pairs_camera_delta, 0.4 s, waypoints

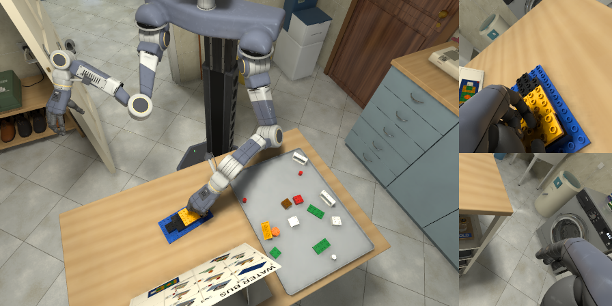R -624 -123 1041, -4 57 82, -36 76 -55, 96, tips 15 -12 123, 21 106 124, 4 106 125, -13 107 122, -28 104 102. L -110 207 1004, -4 59 81, 84 -42 34, 8, tips 18 -31 106, 18 -63 108, 6 -44 65, -10 -42 59, -21 -40 53. Base. Camera 1845, 4 -57 -82

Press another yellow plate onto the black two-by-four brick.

R: position x=+0 y=+0 z=+0 | L: position x=-1 y=+3 z=+2 rotation rx=-0.8 ry=-1.2 rz=-0.1 grip=-8 thumb thumb_x=+0 thumb_y=-4 thumb_z=-2 index index_x=+1 index_y=+4 index_z=-1 middle middle_x=+0 middle_y=+0 middle_z=+0 ring ring_x=+0 ring_y=+0 ring_z=+0 little little_x=+1 little_y=+1 little_z=+1 | base forward=+0 left=+0 turn_left=+0.0
